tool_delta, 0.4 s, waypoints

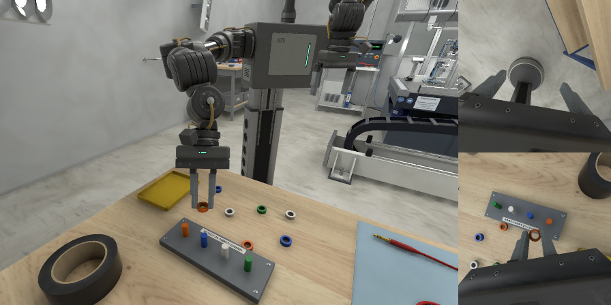R -48 306 363, 1 88 -48, -100 1 1, 24. L 338 134 733, 0 100 0, -97 0 -25, 110. Camera 390, 1 45 89, 100 -3 0

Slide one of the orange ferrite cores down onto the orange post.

R522536512494500508491 L500500500
